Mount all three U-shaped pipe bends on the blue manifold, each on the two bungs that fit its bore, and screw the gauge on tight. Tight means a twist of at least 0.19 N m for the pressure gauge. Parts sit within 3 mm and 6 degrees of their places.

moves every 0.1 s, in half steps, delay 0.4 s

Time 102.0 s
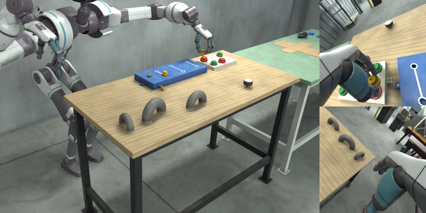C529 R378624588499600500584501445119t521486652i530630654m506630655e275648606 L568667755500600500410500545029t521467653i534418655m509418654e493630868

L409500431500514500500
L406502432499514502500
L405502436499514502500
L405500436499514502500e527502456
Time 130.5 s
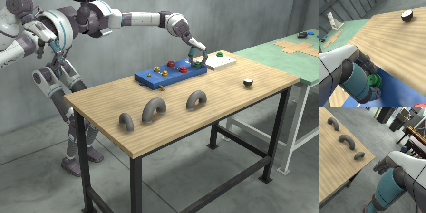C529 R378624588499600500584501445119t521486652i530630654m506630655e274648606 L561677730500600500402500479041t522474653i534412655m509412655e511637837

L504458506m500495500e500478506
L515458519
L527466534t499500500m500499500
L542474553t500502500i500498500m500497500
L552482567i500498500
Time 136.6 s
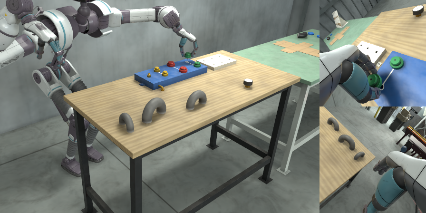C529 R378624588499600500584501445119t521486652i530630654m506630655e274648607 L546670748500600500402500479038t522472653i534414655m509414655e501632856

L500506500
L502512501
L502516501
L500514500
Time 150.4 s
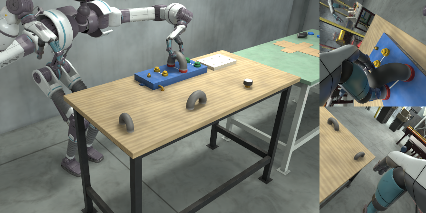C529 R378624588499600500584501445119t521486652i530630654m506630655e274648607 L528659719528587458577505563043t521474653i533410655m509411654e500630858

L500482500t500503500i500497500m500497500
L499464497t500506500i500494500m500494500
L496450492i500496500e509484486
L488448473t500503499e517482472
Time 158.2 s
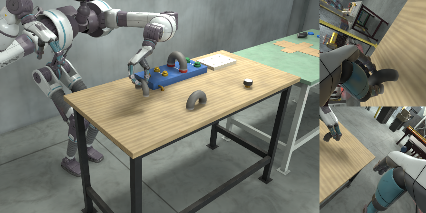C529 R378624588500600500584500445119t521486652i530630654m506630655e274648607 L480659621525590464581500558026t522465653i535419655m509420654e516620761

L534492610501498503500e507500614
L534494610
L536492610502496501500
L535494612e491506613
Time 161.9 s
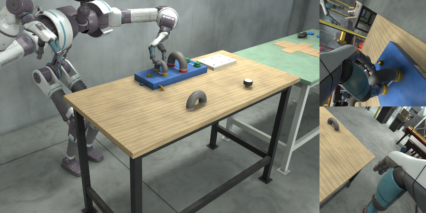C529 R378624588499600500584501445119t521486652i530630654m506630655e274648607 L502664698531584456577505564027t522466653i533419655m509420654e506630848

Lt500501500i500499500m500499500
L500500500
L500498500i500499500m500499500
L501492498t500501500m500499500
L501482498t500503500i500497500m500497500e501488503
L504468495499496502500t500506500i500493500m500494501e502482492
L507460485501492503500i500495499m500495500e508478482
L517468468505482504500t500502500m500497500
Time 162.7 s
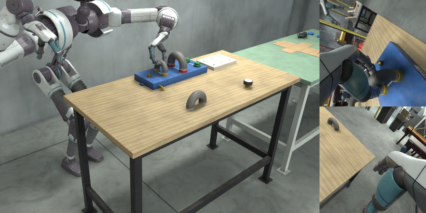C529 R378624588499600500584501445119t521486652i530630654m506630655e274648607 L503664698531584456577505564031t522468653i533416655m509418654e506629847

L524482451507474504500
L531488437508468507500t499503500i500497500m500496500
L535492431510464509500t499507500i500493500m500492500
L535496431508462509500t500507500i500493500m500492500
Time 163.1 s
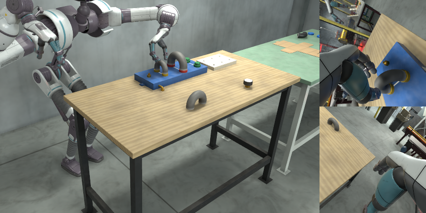C529 R377624588499600500584501445119t521486652i530630654m506630655e274648607 L504657695532586459572506569042t522474653i533411654m509412654e508625844

L535500431508462509500t500505500e522474427
L537502432506462508500
L537502430505462510500
L537502430505462510500
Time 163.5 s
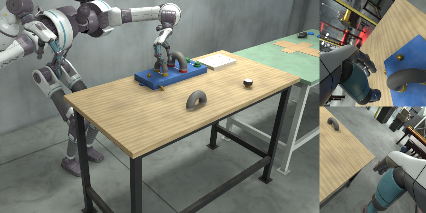C529 R378624588499600500584501445119t521486652i530630654m506630655e274648607 L512656682534590473553505585054t521479653i533405654m509405654e514622829

L537504430505462510500e510480423
L537504432503462509500
L537504432501462511500
L539504433501464511500
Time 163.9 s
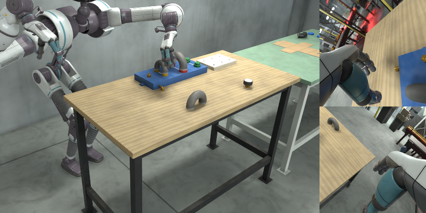C529 R378624588499600500584501445119t521486652i530630654m506630655e274648606 L520656669532594487528504596058t521481653i533403654m509403654e518617812

L539504431501464511500
L539504431501462511500e497490425
L539506433499462510500e494490427
L538504435497462510500e492494426
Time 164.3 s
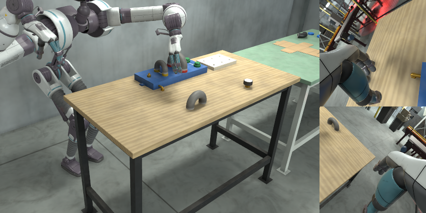C529 R378624588499600500584501445119t521486652i530630654m506630655e274648607 L527657655525597497501503600058t521481653i533403654m509403654e519615796

L538506435496462511500e491500425
L541508433496462511500e487500422
L541508433494462511500e486502428
L537508436495464509500e483502429
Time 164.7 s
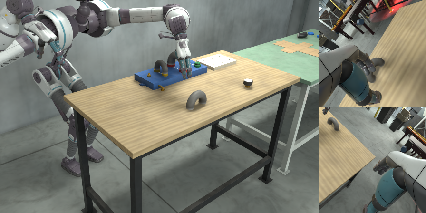C529 R378624588499600500584501445119t521486652i530630654m506630655e274648607 L535658642516599503474501596058t521481653i533403654m509403654e519613779

L534510440495466509500e482508433
L532510447494470506500e482504438
L526514458494476504500
L517510472495482503500
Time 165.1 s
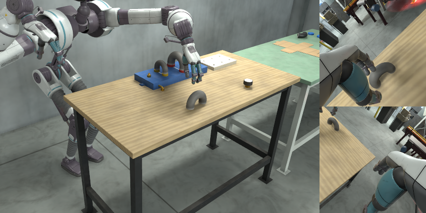C529 R378624588499600500584501445119t521486652i530630654m506630655e274648607 L543660628505600503449500586058t521481653i533403654m509403654e516614763

L511514485497488501500
L505510491
hold
hold
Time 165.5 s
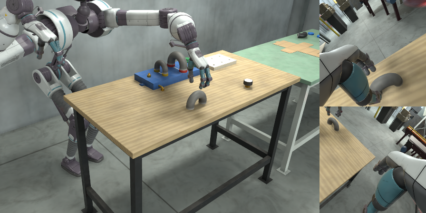C529 R378624588499600500584501445119t521486652i530630654m506630655e274648607 L548662619500600500434500575058t521481653i533403654m509403654e513615752

hold
L500508500
L498518499
L496534499
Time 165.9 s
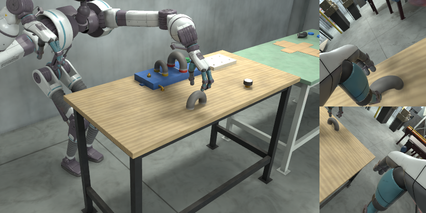C529 R378624588499600500584501445119t521486652i530630654m506630655e274648607 L549663618500600500433500574058t521481653i533403654m509403654e512616751

L498542499t500498500i500501500m500502500
L500542500t500496500m500501500
L500536500t500491499i500503500m500503499
L500524500t500497500m500502500e501508504
L500516500t500496500i500505500m500505500e501504504
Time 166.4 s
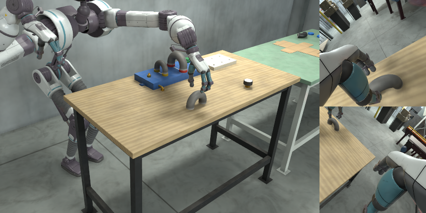C529 R378624588499600500584501445119t521486652i530630654m506630655e274648607 L549668618500600500432500574058t521481653i533403654m509403654e513619751

Lt500495501i500507501m500508501e500500500
Lt500491500i500510500m500510500
Lt500491500i500511500m500503500
Lt501492498i500504499m500504498
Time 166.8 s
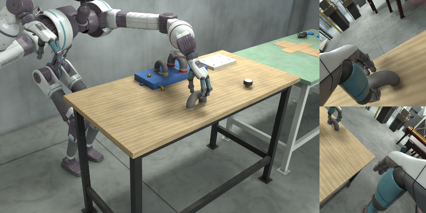C529 R378624588499600500584501445119t521486652i530630654m506630655e274648607 L549675618500600500433500574049t521475653i533406654m509406654e513621751

Lt502479494i499509497m500510496
Lt503467489i498516495m499516494
L500492500t503469490
L500480500t503467489i498518495m499518494
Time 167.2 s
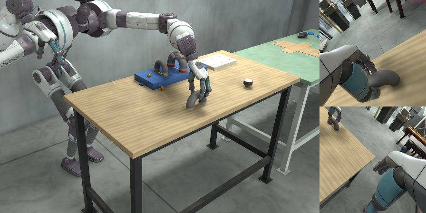C529 R378624588499600500584501445119t521486652i530630654m506630655e274648607 L549675618500600500432500574038t521471654i534413656m509412655e513621751

L501460504498496499500
L499440515498492499500
L500428538500484500500e507456532
L502430559500478500500e511452550
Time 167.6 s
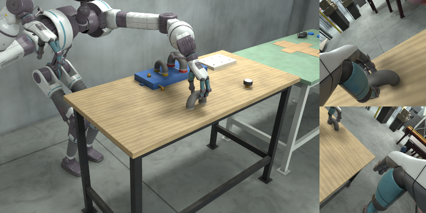C529 R378624588499600500584501445119t521486652i530630654m506630655e274648607 L549675618500600500433500574036t522469653i534413655m509412654e513621751

L504440583500470500500e516458568
L506452599500466500500e517468577
L506462605502464501500e515474578
L505468607502462501500e511474575
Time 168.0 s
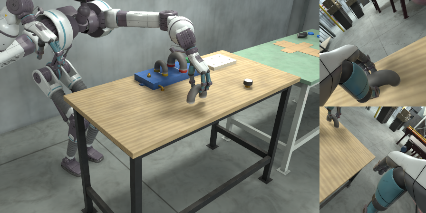C529 R378624588499600500584501445119t521486652i530630654m506630655e274648607 L549664623500600499427501568036t521469653i534413655m509413654e514614758

L505474607501462503500e508474574
L505478609501462503500e506480571
L507476609504462501500e504484573
L507476609504462501500e501484568
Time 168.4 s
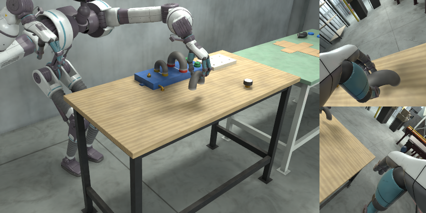C529 R378624588499600500584501445119t521486652i530630654m506630655e274648607 L550655643501600499412501548036t521469653i534413654m509413654e517608774

L505476609502462501500e499482569
L505478609502462501500e497484568
L505474609504462501500e495488566
L505478609503462503500e494490565
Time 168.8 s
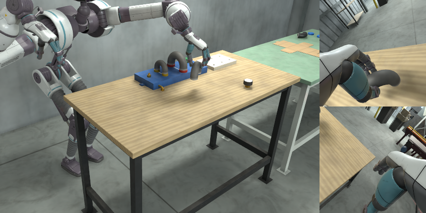C529 R378624588499600500584501445119t521486652i530630654m506630655e274648607 L551651665501600498403501522036t521469653i534413654m509413654e518605790

L505476609502462501500e492490565
L505476609502462501500e490492562
L505476609504462501500e489494560
L507480609504462501500e483480564
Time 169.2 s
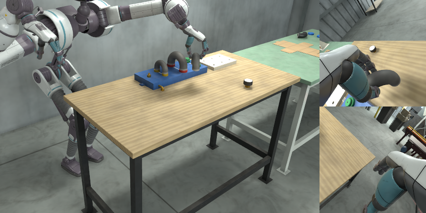C529 R378624588499600500584501445119t521486652i530630654m506630655e274648607 L551647688500600498400500495036t521469653i534413654m509413654e517603805

L505488607504462501500e480472563
L506494605502462501500e480482561
L503510594501466503500e486506556
L506524580501472503500t504466488e485500546
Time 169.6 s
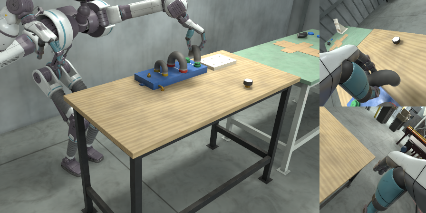C529 R378624588499600500584501445119t521486652i530630654m506630655e274648607 L552643711501600498405500468036t521469653i534413654m509413654e514601819

L504540558502478501500e487494534
L502548539502484501500e493504521
L500540519502490501500e499508508
L499530508502494501500
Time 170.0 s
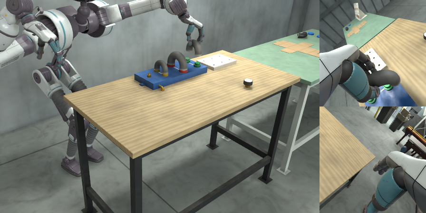C529 R378624588499600500584500445119t521486652i530630654m506630655e274648607 L553644731500600498416499445036t522469653i534413654m509413654e510600831

L499514502
L497506501
hold
hold
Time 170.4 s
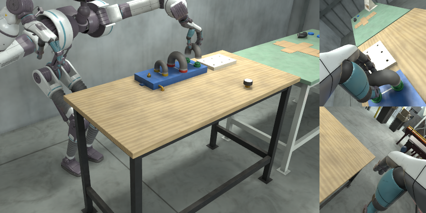C529 R378624588499600500584501445119t521486652i530630654m506630655e274648607 L553653739500600499422499437035t522469653i534413655m509413654e509601834

L500496500
hold
L498498499
L498504499501500503500
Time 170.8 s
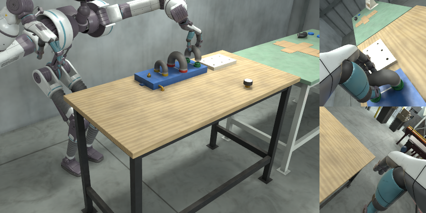C529 R378624588499600500584501445119t521486652i530630654m506630655e274648607 L553655739500600499423500437035t522469653i534413655m509413654e509601834

L498510499
L500512500501500503500
L500510500
L500508500
L498508499
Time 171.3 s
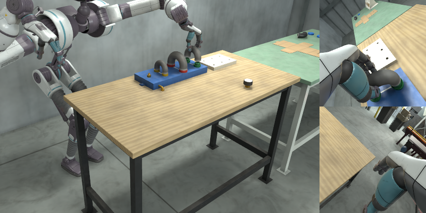C529 R378624588499600500584501445119t521486652i530630654m506630655e274648607 L553657739499600500423499437035t522469653i534413655m509413654e510602834

L497510501
L497510501t504469490i498517496m499516495
L500510500t503474493i498514497m499513496
L500506500t502478494i498513497m499511497
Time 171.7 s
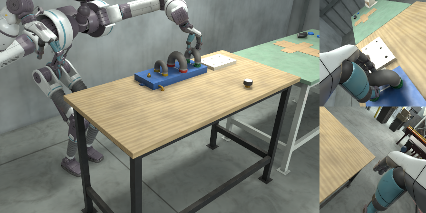C529 R378624588499600500584501445119t521486652i530630654m506630655e274648607 L553660739498600500423499437035t522469653i534413655m509413654e510603833

L500502500t502481495i498511497m500510497
Lt502483496i499510498m500509498
hold
Lt501481495m499509497
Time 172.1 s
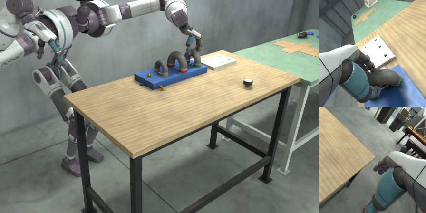C529 R378624588499600500584501445119t521486652i530630654m506630655e274648607 L553662739498600500423499437036t522469653i534413655m509413655e510604834

L500506500t501485497i499508499m500507498
L500504500t500495499i500503499m500502499
Lt500501500i500499500m500499500
L500502500
L500498500t500501500i500499500m500499500
L500492500i500499500m500499500
L500482500t500503500i500497500m500497500
L495468503t500507500i500495500m500495500e496482501
L487456506t500503500i500499500m500499500
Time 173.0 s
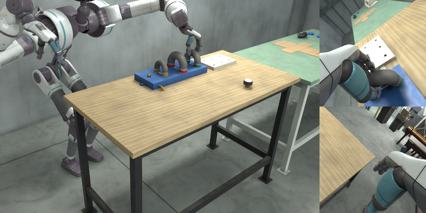C529 R378624588499600500584501445119t521486652i530630654m506630655e274648607 L553662739498600500423499437040t522472653i534411655m509411655e510605834

L471448518t499504500i500497500m500497500
L457442530t499505500i500495500m500495500
L447440540498498499500t499508500i500491500m500492500
L443440540i500494500e474468542
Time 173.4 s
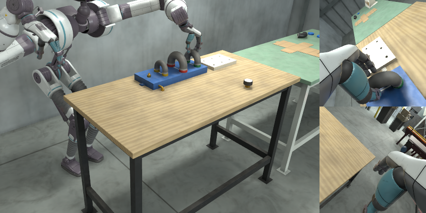C529 R378624588499600500584501445119t521486652i530630654m506630655e274648607 L552656739498600500423499437049t522476653i534407655m509407655e509602834

L448448536500500500500e471456537
L457456528e474458529
L470472520e481472519
L481482513e488480511
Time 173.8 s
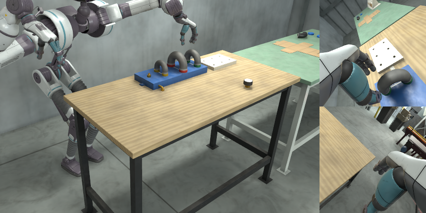C529 R378624588499600500584501445119t521486652i530630654m506630655e274648607 L541644746499600499423499436063t521483653i534400655m509400655e505598842

L492492506
hold
hold
hold
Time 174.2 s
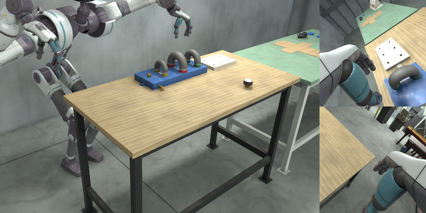C529 R377624588499600500584501445119t521486652i530630654m506630655e274648607 L534637751500600499423499436065t521484653i534399655m509399655e501592847

hold
R500500500
hold
R500502500e496498505 L500502500e499490502
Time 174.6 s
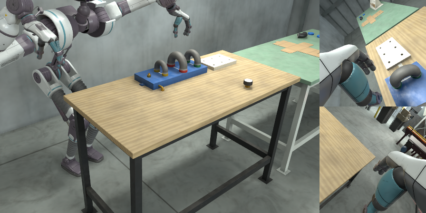C529 R378624588499600500584501445119t521486652i530630654m506630655e274648607 L534637751499600499423499436065t521484653i534399655m509399655e501591847

Re493494508 Le499484502
Re493492508 Le499480502
Re492494510 Le500482500
Re492492510 Le499478502
Re492490512 L500502500e499476502
Re491490514 Le500474500
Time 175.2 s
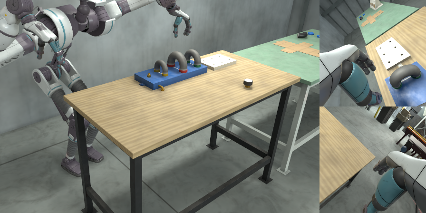C529 R378624588499600500584501445119t521486652i530630654m506630655e273647608 L534637751499600499423499436065t521484653i534399655m509399655e500589847

R500502500e491488516 Le500472500
Re491490516 Le500472500
Re491490516 Le500474500
Re493488517 Le500472500
